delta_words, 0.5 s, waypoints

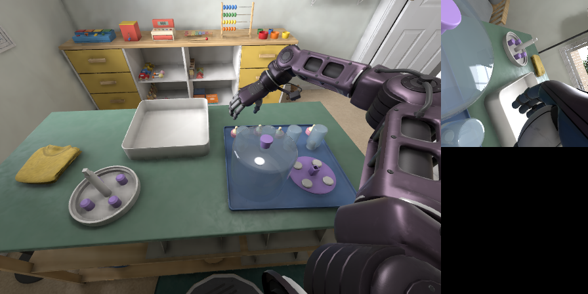R 83 359 488, -12 95 29, -93 0 -37, 67, tips 13 -1 105, 18 78 105, 3 80 105, -10 80 102, -24 80 90. Base. Head -24 47. Camera 547, 0 73 68, 100 0 0

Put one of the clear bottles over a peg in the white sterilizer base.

R right 4 down 78 away 2 tipaway 0 close 22t500512500i500492500m500494500r500494500l500497501 B500500500
